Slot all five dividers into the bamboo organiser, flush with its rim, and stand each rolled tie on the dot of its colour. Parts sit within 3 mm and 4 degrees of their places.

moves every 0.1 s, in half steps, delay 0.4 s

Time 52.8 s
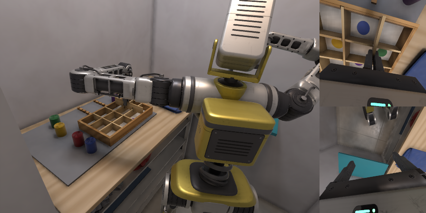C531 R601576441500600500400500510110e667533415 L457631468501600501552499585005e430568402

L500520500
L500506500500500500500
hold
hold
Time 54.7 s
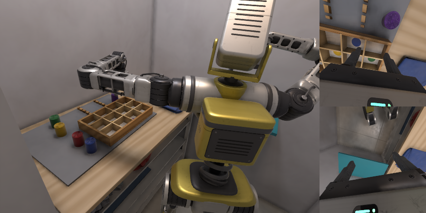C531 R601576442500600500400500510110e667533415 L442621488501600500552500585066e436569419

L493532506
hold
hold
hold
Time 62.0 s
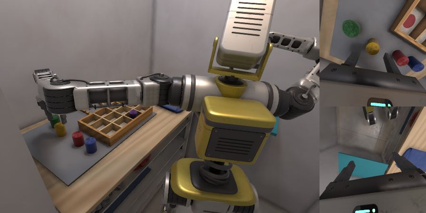C531 R601576441500600500400500510110e667532415 L387628412501600500596499472067e434563358

L500520502
L500540502
L500548502
L500544502
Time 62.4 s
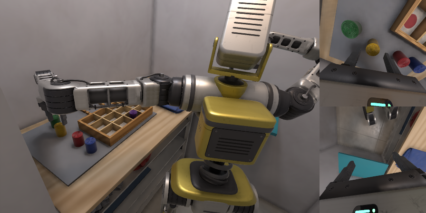C531 R601576441500600500400500510110e667532415 L387628412500600500596500472067e434563358

L500526500
hold
hold
L500500500500500500470
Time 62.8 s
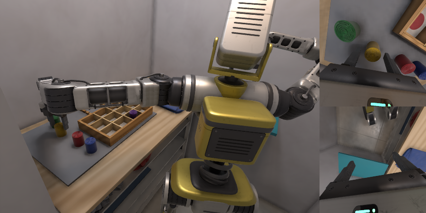C531 R601576441500600500400500510110e667532415 L387637413500600500596500472067e433564360

L500500500
hold
hold
hold
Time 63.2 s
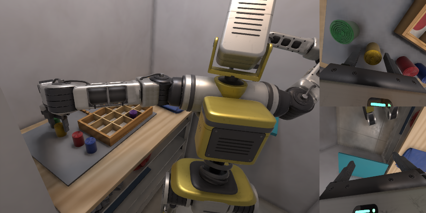C531 R601576441500600500400500510110e667532415 L387638413500600500596500472056e433565360

L500500500500500500492
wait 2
L500476500
L500446500e506494489
L502418500e507488486
L511404504500496500500e507482486
L548424522500482500500e509482484
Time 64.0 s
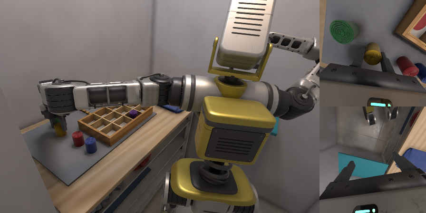C531 R601576441500600500400500510110e667532415 L387637413500600500596500472044e433564360

L585460541500468500500e507488486
L603486551500460498500e504494491
L610496552500456498500e500494500
L612502553500454498500e496496509
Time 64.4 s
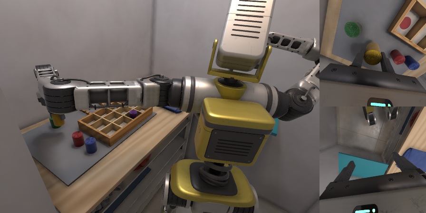C531 R601576441500600500400500510110e667533415 L392619415500600501598500478044e435561356

L613502555500454500500e490504521
L613500555500456500500e486506530
L610502552500456498500
L596508544500460498500
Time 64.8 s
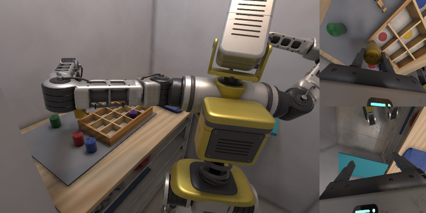C531 R601576441500600500400500510110e667533415 L415617426500600500600500510044e435559356

L578516538502468498500
L546526523502482498500
L516532507
L500522500500498500500
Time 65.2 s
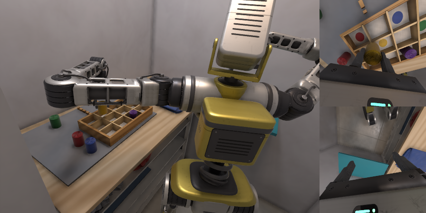C531 R601576441500600500400500510110e667533415 L438617437499600500591501540044e432560365

hold
hold
hold
L500516500
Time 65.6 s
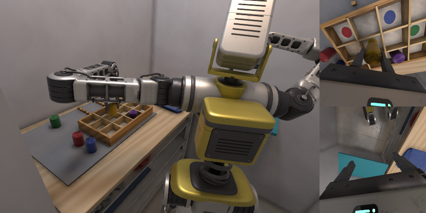C531 R601576441500600500400500510110e667533415 L444623439500600500588500548044e430560369

L500534498
L500548498
L500552500e497506507
L500544500
L500532500500500500510
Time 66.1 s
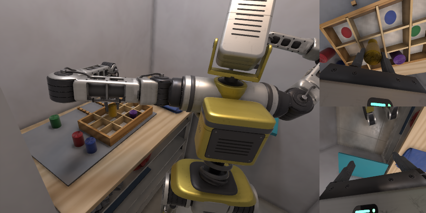C531 R601576441500600500400500510110e667533415 L444626439500600500588500548044e430560369

L500516500500500502508
hold
hold
hold
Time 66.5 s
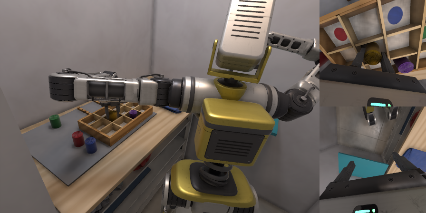C531 R601576441500600500400500510110e667533415 L444636439500600500588500548044e430561372

hold
L498472500
L497446497500500498515
L495432468493504495500
L488432435486510493500e515496448
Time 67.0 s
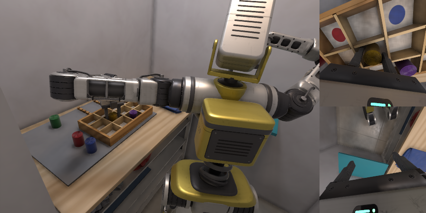C531 R601576441500600500400500510110e667533415 L444637439499600500588501548052e430561372

L478456402479514490500
L473484377473518488500
L470496365470520486500e537476428
L471496367471520488500e539478436
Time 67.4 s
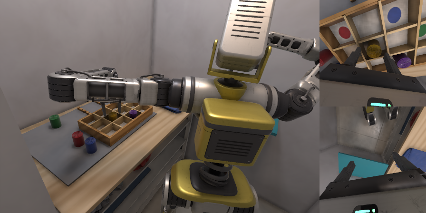C531 R601576442500600500400500510110e667533415 L443625434501600497589500546067e432560364

L472500373471518490500e536474451
L473508387474516492500e531476462
L482526430483512496500e515488482
L494538473492506500500e500502498
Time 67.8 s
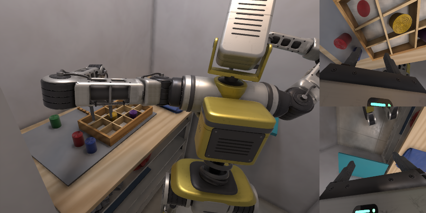C531 R601576441500600500400500510110e667533415 L437621408509597477594500533067e440555348

L497528495
hold
hold
hold
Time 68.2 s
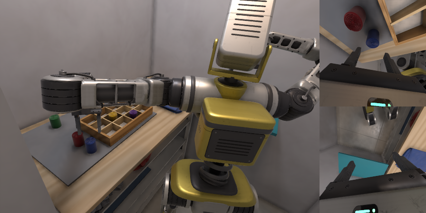C531 R601576441500600500400500510110e667533415 L432625388510592461597499523067e443552343

L497504505
L493510506500498500500
L495526503
L498540502
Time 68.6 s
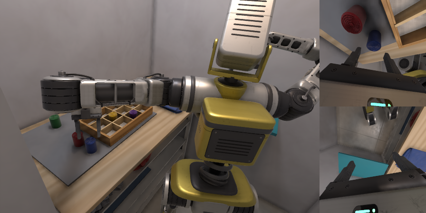C531 R601576441500600500400500510110e667533415 L432627388509591461597500523067e443552344

L500544502
L500538500
L500520500
L500506500
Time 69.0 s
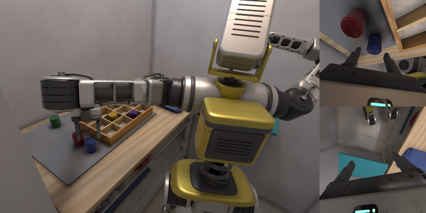C531 R601576441500600500400500510110e667533415 L431632389510591460597500524067e441553346

hold
L500500500500500500470
hold
hold
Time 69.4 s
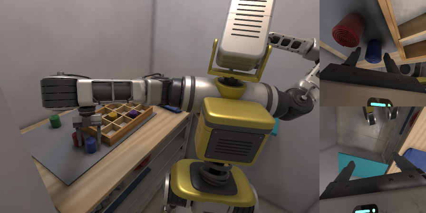C531 R601576441500600500400500510110e667533415 L431638389510591461597500524067e440554348

hold
hold
L500500500500500500492
hold
hold
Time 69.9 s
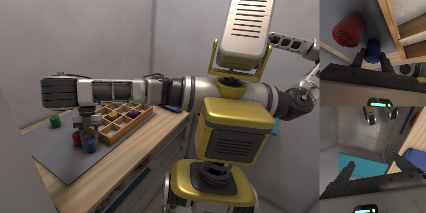C531 R601576441500600500400500510110e667533415 L431638389510591461597500524044e440554348

L500476500e506500490
L500448500e513494483
L500418502e518484478
L502402510500498500500e516466488
L505424550500486500500e487468534
L511460594500472498500e457494575
L514486618498466498500e447516592
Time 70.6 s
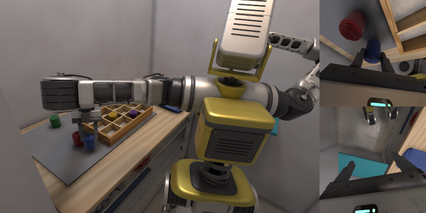C531 R601576441500600500400500510110e667533415 L431627389509592461597500524044e442553345

L515498624500464500500e451530601
L515500624500464500500e460534597
L515500624500464500500e469536601
L514502626500464502500e478540597
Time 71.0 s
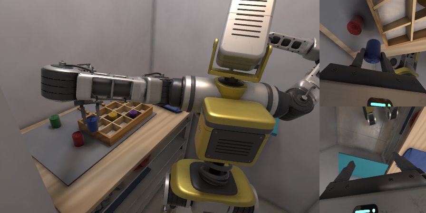C531 R601576442500600500400500510110e667533415 L433616406517591463591500541044e436550357

L514502626502462502500
L513500624502462500500
L513502622500464500500
L512508608500470502500
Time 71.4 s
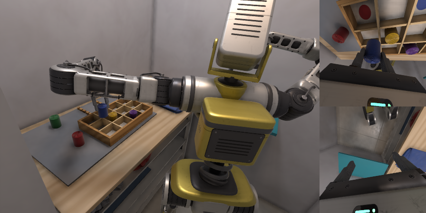C531 R601576441500600500400500510110e667533415 L437616434526591468577500564044e429559380

L509516588502476502500
L503526551502484502500
L500532516
L498522500
